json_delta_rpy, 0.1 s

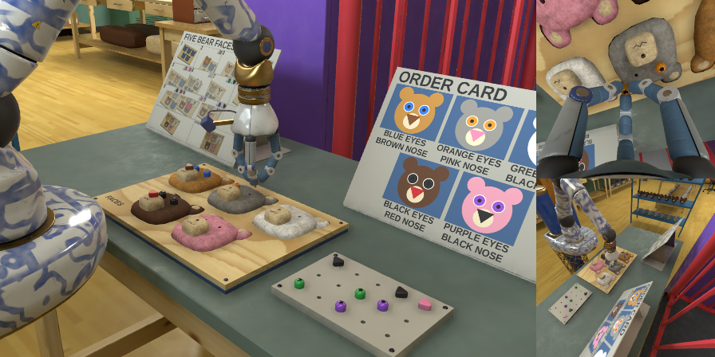R 516 -61 79, 0 -1 -100, 80 60 -1, 9, tips 0 -13 146, 11 6 145, -11 6 146. Base. Camera -158 -793 488, 64 66 -38, 72 -69 0

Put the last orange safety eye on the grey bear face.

{"arm": {"position": {"x": 1.1, "y": 3.6, "z": -4.9}, "grip": 0.00}}
